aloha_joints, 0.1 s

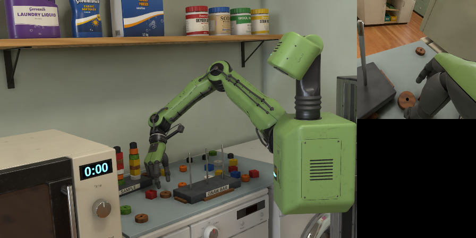R joints -36 133 94 54 90, 456 -308 66, -19 8 -98, 40 92 0, 37, tips 15 11 124, 15 82 126, 6 44 74, -10 40 66. Torso joints 553. Base. Camera 359 1010 508, 2 -99 -17, -100 -2 -5
[-0.633, 2.324, 1.635, 0.946, 1.573, 0.38, 0.015, 0.011, 0.124, 0.015, 0.082, 0.126, 0.006, 0.044, 0.074, -0.010, 0.040, 0.066, 0.553, 0.000, 0.000, 0.000]

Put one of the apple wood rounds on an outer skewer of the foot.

[-0.635, 2.323, 1.632, 0.947, 1.571, 0.38, 0.015, 0.011, 0.124, 0.015, 0.083, 0.126, 0.006, 0.044, 0.074, -0.010, 0.040, 0.066, 0.553, 0.000, 0.000, -0.001]
